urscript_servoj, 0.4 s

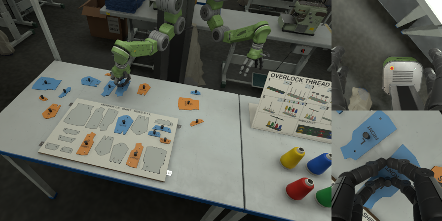R joints 67 -26 91 48 93 160 -58, 165 -560 78, -28 -2 -96, -7 100 0, 0, tips 18 -7 146, 18 6 145, -18 13 147, -18 -11 147. L joints 0 -25 70 81 113 156 -157, 467 194 85, 18 0 -98, 0 -100 0, 126, tips 18 74 147, 18 -74 147, -18 -74 147, -18 74 147. Torso joints 691. Base. Camera 1004 -854 826, -53 40 -75, 55 84 6
servoj([1.1661, -0.4609, 1.5900, 0.8340, 1.6193, 2.7873, -1.0120]) # right
rq_move(255) # right
set_thumb([0.018, -0.007, 0.146]) # right
set_index([0.018, 0.006, 0.145]) # right
set_middle([-0.018, 0.013, 0.147]) # right
set_ring([-0.018, -0.011, 0.147]) # right
servoj([-0.0032, -0.4351, 1.2247, 1.4126, 1.9697, 2.7306, -2.7450]) # left
rq_move(0) # left
set_thumb([0.018, 0.074, 0.147]) # left
set_index([0.018, -0.074, 0.147]) # left
set_middle([-0.018, -0.074, 0.147]) # left
set_ring([-0.018, 0.074, 0.147]) # left
set_torso([0.691])
set_base([0.000, 0.000, 0.0000])

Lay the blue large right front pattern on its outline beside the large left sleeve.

servoj([1.1610, -0.4299, 1.5699, 0.8213, 1.6226, 2.7845, -1.0033]) # right
set_thumb([0.018, -0.005, 0.145]) # right
set_index([0.018, 0.004, 0.145]) # right
set_middle([-0.018, 0.007, 0.145]) # right
set_ring([-0.018, -0.004, 0.145]) # right
servoj([-0.0038, -0.4341, 1.2236, 1.4121, 1.9696, 2.7303, -2.7443]) # left
